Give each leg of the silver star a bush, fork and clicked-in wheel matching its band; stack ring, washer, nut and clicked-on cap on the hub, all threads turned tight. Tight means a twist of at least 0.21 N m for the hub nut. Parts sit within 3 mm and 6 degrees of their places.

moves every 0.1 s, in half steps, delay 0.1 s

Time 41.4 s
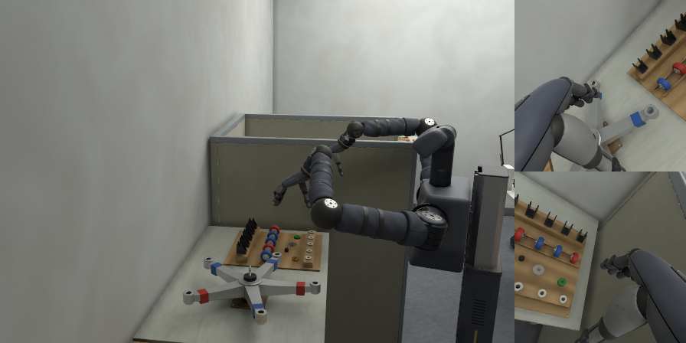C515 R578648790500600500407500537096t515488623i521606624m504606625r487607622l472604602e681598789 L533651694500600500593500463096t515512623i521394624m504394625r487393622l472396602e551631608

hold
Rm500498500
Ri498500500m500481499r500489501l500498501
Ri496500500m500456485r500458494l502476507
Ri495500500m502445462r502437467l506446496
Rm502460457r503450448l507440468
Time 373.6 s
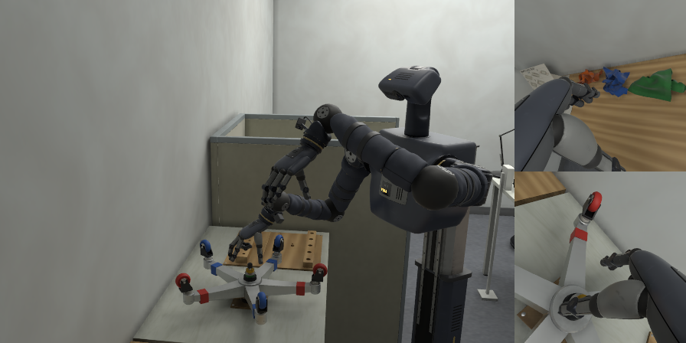C515 R494689661500600500401500487096t527497626i524607624m506609625r489541574l475539570e573666718 L518600551500600500590500544096t515512623i521394624m504394625r487393622l472396602e593579507

Rt489490497l504500494
Rt496504500i500496501m500495500l502500497
R500506500t498515501i500488501m500488500
R500512500t499516501i500487501m500488500
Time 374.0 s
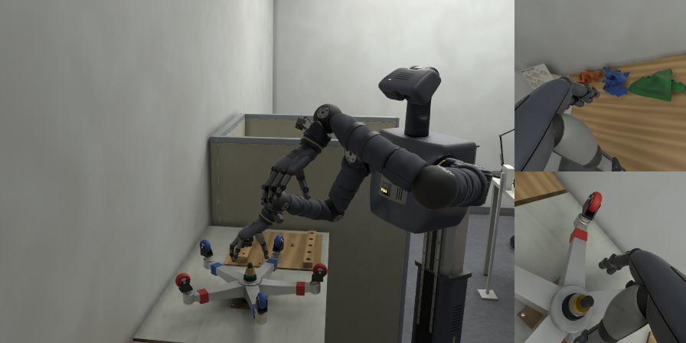C515 R494689661500600500401500487096t516492624i524603625m506604625r490540566l478539561e573666718 L518600551500600500590500544096t515512623i521394624m504394625r487393622l472396602e593579507

R500518500t499512500i500488500m500488500
R502520501t500512500i500489500m500488500
R502520501t500507500i500489500m500488500
R500516500t500507500i500489500m500488500
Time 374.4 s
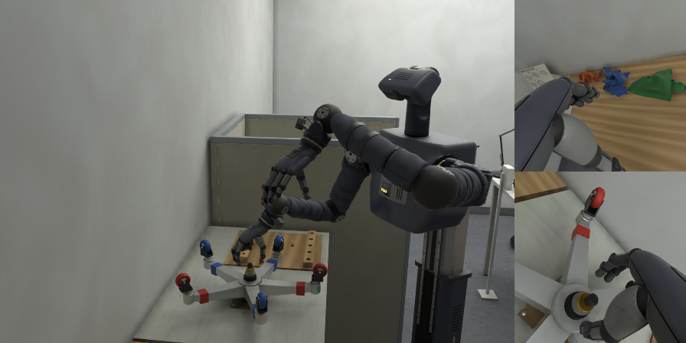C515 R494693661500600500401500487061t515510625i524586626m506587625r490540566l479539560e574666717 L518600551500600500590500544096t515512623i521394624m504394625r487393622l472396602e593579507

R500512500t500504500i500496500m500495500
R500510500i500496500m500495500
Rt500499500i500499500m500499500
Rt500504499i500496499m500497499r500500499l500500499
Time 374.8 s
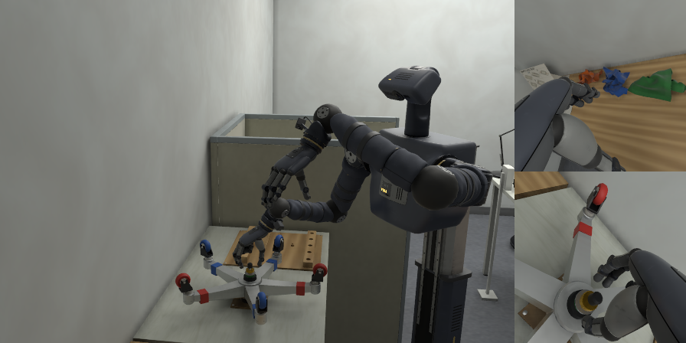C515 R494696661500600500401500487048t515515625i524578626m506578625r490540566l479539560e576666717 L518600551500600500590500544096t515512623i521394624m504394625r487393622l472396602e593579507

Rt500502500i500499500m500499500r500501500
Rt500505500i500496500m500496500
Rt500502500i500499500m500499500
Rt500508499i499495499m500496499r500500498l501501498
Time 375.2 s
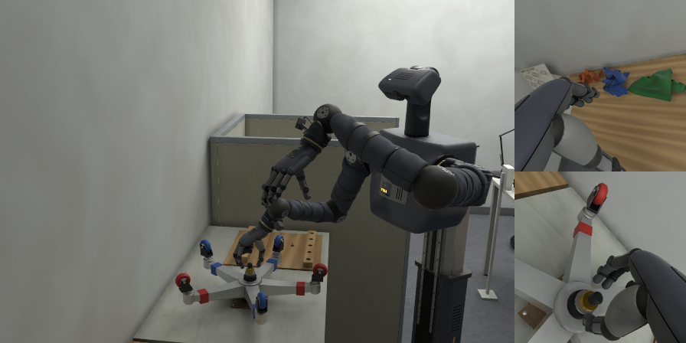C515 R494696661500600500401500487042t515518624i524575625m506575625r490541566l478539559e576667717 L518600551500600500590500544096t515512623i521394624m504394625r487393622l472396602e593579507

Rt500501500i500499500m500499500r500499500l501500500
Rt500505500i500497500m500497500r500500499l500500499
Rt500502501i500497501m500496501r500500501l500500501
Rt500503500i500496500
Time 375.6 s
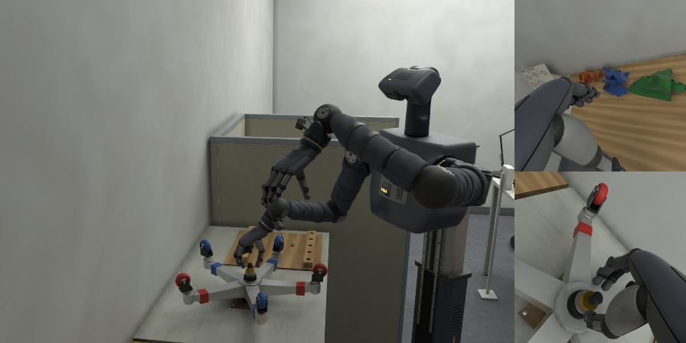C515 R494696661500600500401500487034t515523624i524572625m506572625r490540565l479539559e576667717 L518600551500600500590500544096t515512623i521394624m504394625r487393622l472396602e593579507

Rt500504500i500495500m500495500
Rt499504500i500495500m500494500
Rt500504500i500495500m500495500
Rt500504500i500495500m500495500
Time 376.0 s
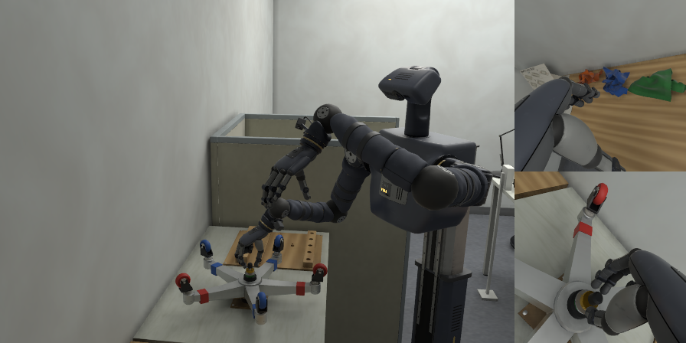C515 R494696661500600500401500487022t515528624i524565625m506565626r490540566l479539559e576667717 L518600551500600500590500544096t515512623i521394624m504394625r487393622l472396602e593579507

Rt500504500i500495500m500495500
Rt500504500i500495500m500495500
Rt500504500i500495500m500495500
Rt500504500i500494500m500499500
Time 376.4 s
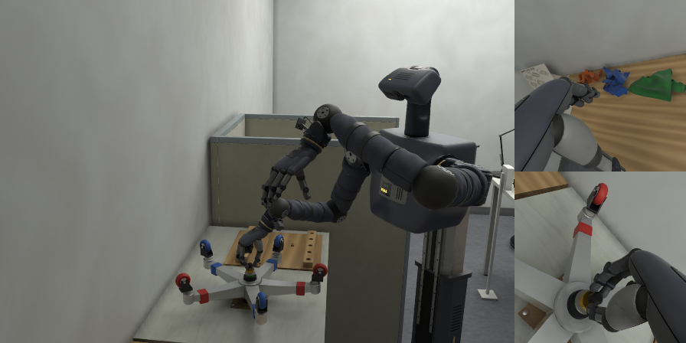C515 R494696661500600500401500487013t515532624i524560626m506561626r490540566l479539559e576667717 L518600551500600500590500544096t515512623i521394624m504394625r487393622l472396602e593579507

Rt500502499i500498499m500498499
Rt500508497i499496498m500495497r500500499l500500499
Rt501513495i498494497m500492496r500500497l501500497
R500498500t501510497i499495498m500494497
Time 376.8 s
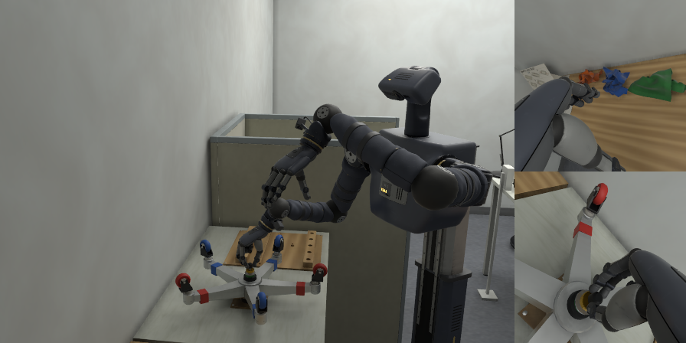C515 R494696661500600500401500487011t515533624i524558625m506560625r490540565l478539559e576667717 L518600551500600500590500544096t515512623i521394624m504394625r487393622l472396602e593579507

R500494500r500500497l501501497
R500492500r500500497l501500498
R500492500t501511497i499495498l500500498
Rt501513496i498494498m500493497r500500497l500500498
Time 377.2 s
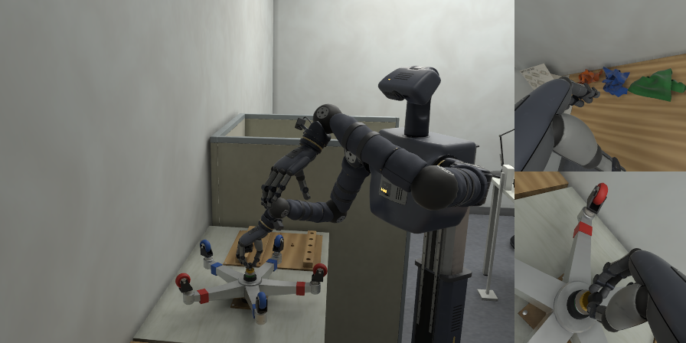C515 R494695661501600500401501487010t516533624i524558625m506559625r490540561l479540555e575667717 L518600551500600500590500544096t515512623i521394624m504394625r487393622l472396602e593580507

Rt501514496i498493498m499492497l500500498
Rr500501497l500501498
R500496500t501514495l500501498
R500498500r500501498
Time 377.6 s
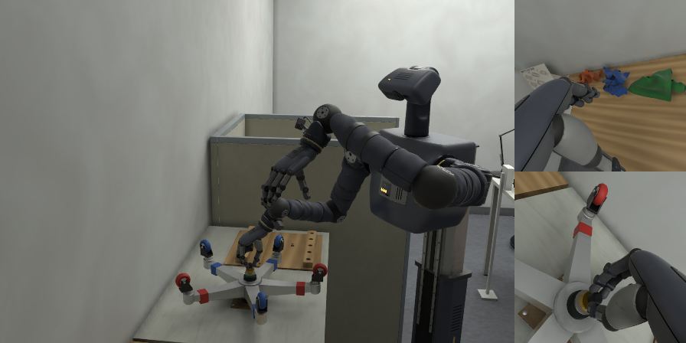C515 R494695661500600500401500487010t516534624i523558625m506559626r490541558l479540553e575666717 L518600551500600500590500544096t515512623i521394624m504394625r487393622l472396602e593579507

R502500501t500507498i499497499m500496498r500500499
Rt500501500i500501500m500501500r500499501l500499501
Rt500499500i500502500m500502500
Rt500498500i500503500m500503500r500500501
Rt500496500i500504500m500503500
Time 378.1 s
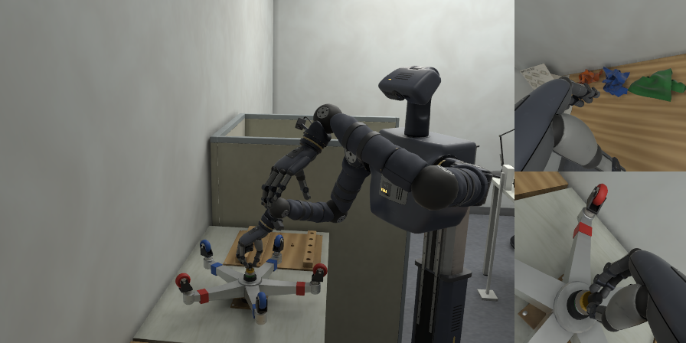C515 R494695661500600500401500487014t515532624i524560626m505561626r490540558l478540553e576666717 L518600551500600500590500544096t515512623i521394624m504394625r487393622l472396602e593579507

R500500500t500492500i500508500m500508500r500500502l501500502
Ri500507500r500500504l501500504
Rt500496500i500505500m501505500l500499503
Rr500500502l500499503
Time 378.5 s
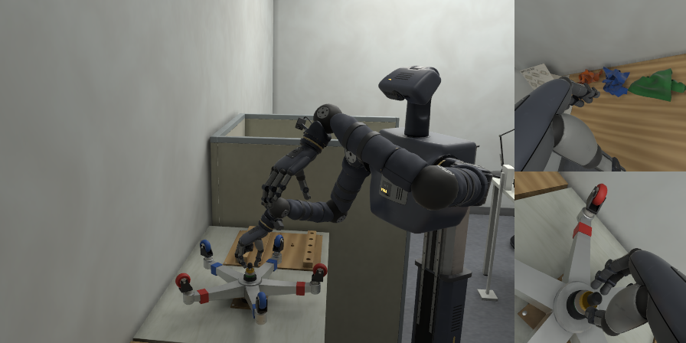C515 R494695661500600500401500487028t515525624i523568626m506569626r491540561l479540555e576667717 L518600551500600500590500544096t515512623i521394624m504394625r487393622l472396602e593579507

Rr500500502l500499502
R500494500
R500480500r500500502l500500502
R500464500t500492500i500508500m500508500r500500502
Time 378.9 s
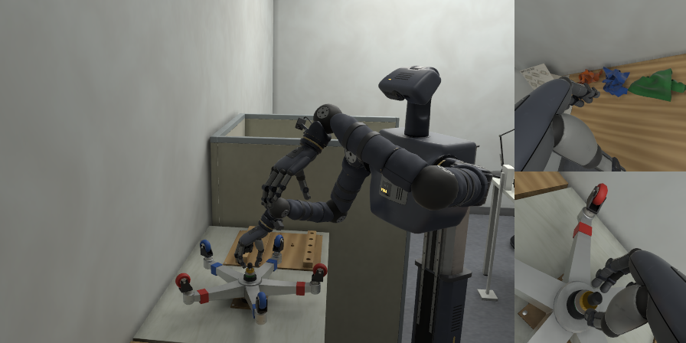C515 R494695661500600500401500487030t515524624i523569626m506569626r491540564l479538558e575666717 L518600551500600500590500544096t515512623i521394624m504394625r487393622l472396602e593580507

R502452501500498500500t500484500i500516500m500516500
R503436508500490500500t500477500i500523500m500523500
R506420520500480500500t500482500
R515414535500474500500m500509499
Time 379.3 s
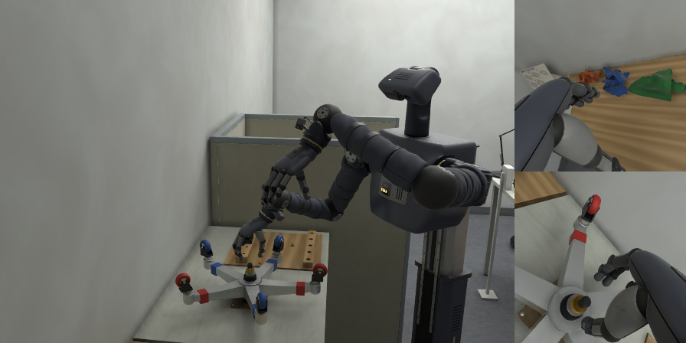C515 R494683662500600500402500482069t515506625i524589626m507589626r491540565l478539559e570663721 L518600551500600500590500544096t515512623i521394624m504394625r487393622l472396602e593579507

R524418550500470500500
R525434553500474500500
R521456547500484500500
R512476532
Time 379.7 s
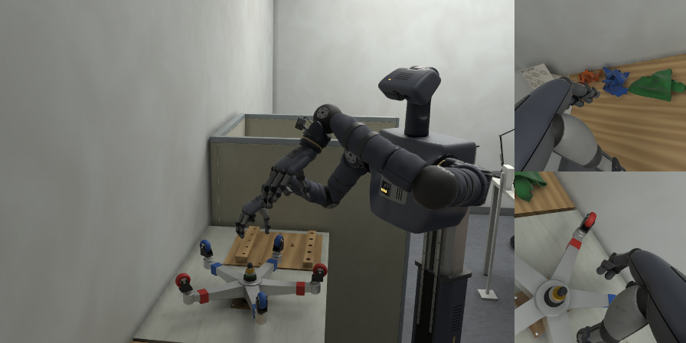C515 R498668671499600500406499465080t515499624i524594626m507594625r491540565l478539559e571655731 L518600551500600500590500544096t515512623i521394624m504394625r487393622l472396602e593580507

R505490513501498498500
hold
hold
hold
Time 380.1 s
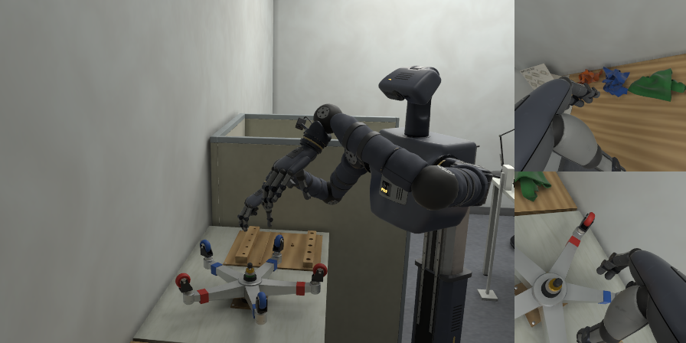C515 R499665675500600500408500462080t515499624i524594626m507594625r491540565l478539559e573653733 L518600551500600500590500544096t515512623i521394624m504394625r487393622l472396602e593579507

hold
hold
hold
hold
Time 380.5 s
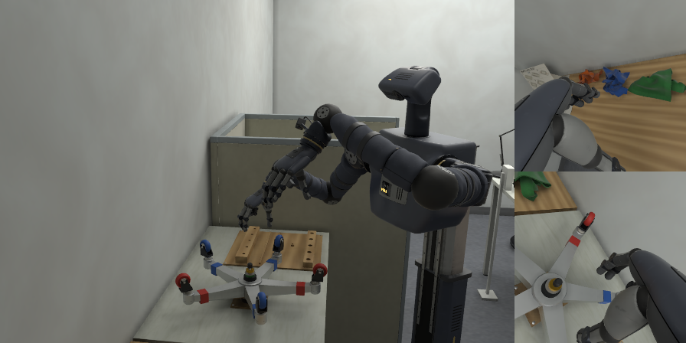C515 R499665675500600500408500462080t515499624i524594626m507594625r491540565l478539559e573653733 L518600551500600500590500544096t515512623i521394624m504394625r487393622l472396602e593579507

hold
hold
hold
hold
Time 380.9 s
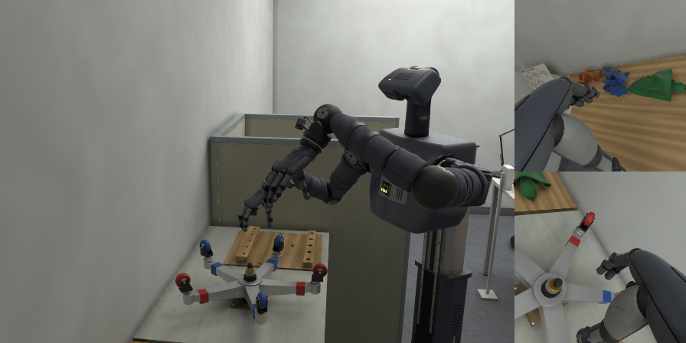C515 R499665675500600500408500462080t515499624i524594626m507594625r491540565l478539559e573653733 L518600551500600500590500544096t515512623i521394624m504394625r487393622l472396602e593579507

done
